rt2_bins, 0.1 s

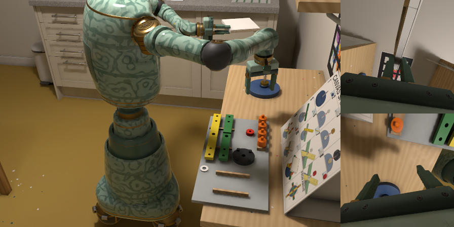R 460 -389 113, 1 0 -100, -99 13 -1, 90. L 539 73 175, 94 -35 -3, 3 0 100, 15. Base. Camera -225 -1453 870, 23 79 -57, 95 -31 -5

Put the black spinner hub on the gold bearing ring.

0 117 113 128 128 129 134 46 128 128 128 128 128 128 238 128 128 128
